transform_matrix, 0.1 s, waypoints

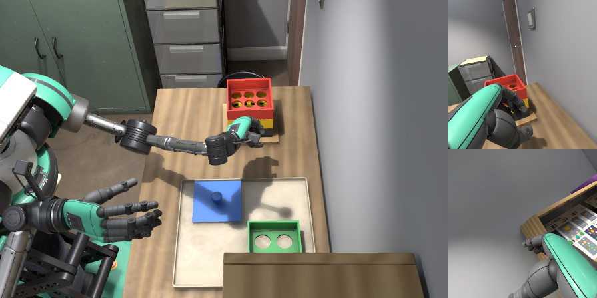R 519 -178 544, 77 63 -13, 62 -67 41, 96, tips 15 -12 123, 21 106 124, 4 106 125, -13 107 122, -28 104 102. L 668 297 176, 48 32 -82, 15 -95 -28, 23, tips 15 -28 124, 21 -66 125, 4 -66 126, -13 -67 122, -28 -69 110. Base. Camera 788 -606 1240, -16 61 -77, 98 18 -5
right matrix: -0.172 0.616 0.769 0.519 0.399 -0.670 0.626 -0.178 0.901 0.414 -0.130 0.544; gripper: 0.096; thumb: 0.015 -0.012 0.123; index: 0.021 0.106 0.124; middle: 0.004 0.106 0.125; ring: -0.013 0.107 0.122; little: -0.028 0.104 0.102
left matrix: 0.862 0.152 0.484 0.668 -0.011 -0.948 0.317 0.297 0.507 -0.278 -0.816 0.176; gripper: 0.023; thumb: 0.015 -0.028 0.124; index: 0.021 -0.066 0.125; middle: 0.004 -0.066 0.126; ring: -0.013 -0.067 0.122; little: -0.028 -0.069 0.110
base: 0.000 0.000 0.000

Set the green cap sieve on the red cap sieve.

right matrix: -0.171 0.616 0.769 0.518 0.398 -0.670 0.626 -0.178 0.901 0.413 -0.131 0.544
left matrix: 0.831 0.072 0.551 0.702 0.023 -0.995 0.095 0.203 0.555 -0.066 -0.829 0.147; middle: 0.005 -0.065 0.126; ring: -0.013 -0.066 0.122; little: -0.028 -0.069 0.109
base: 0.000 0.000 0.001
